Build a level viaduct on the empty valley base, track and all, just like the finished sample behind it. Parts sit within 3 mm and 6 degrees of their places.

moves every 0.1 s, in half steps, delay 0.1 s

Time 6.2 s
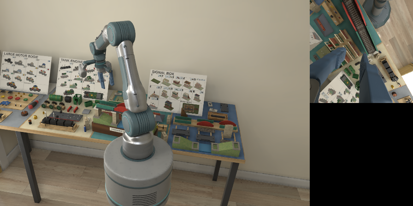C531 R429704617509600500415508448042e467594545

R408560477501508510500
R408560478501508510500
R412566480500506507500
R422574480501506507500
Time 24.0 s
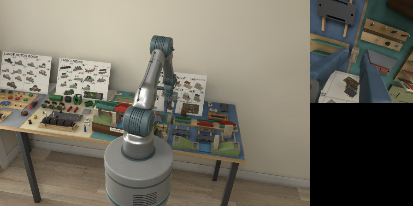C531 R533757637500600499401500514035e514619579

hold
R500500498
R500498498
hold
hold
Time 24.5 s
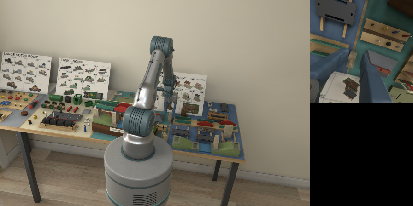C531 R533759637500600500401500514035e514620580

R498488498
R500476498500498500504
R502458498500484500500
R504450497500468500508
R506454497500448500500
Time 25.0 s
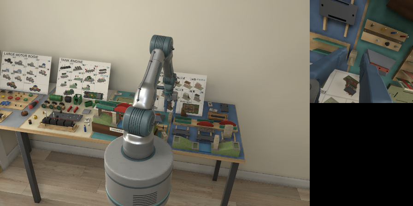C531 R533754637500600500400500510039e514618578

R508468498500434500504
R510476501500426500500
R510480500500424500504
R510484497500424500500
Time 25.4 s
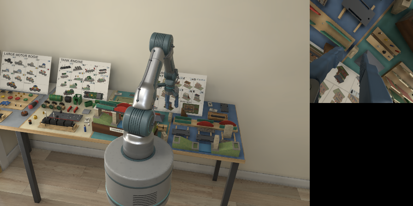C531 R535747637500600500406500465048e513614574

R508486498500426500505
R508490499500426500500
R510498498500424500504
R509514498500428500500
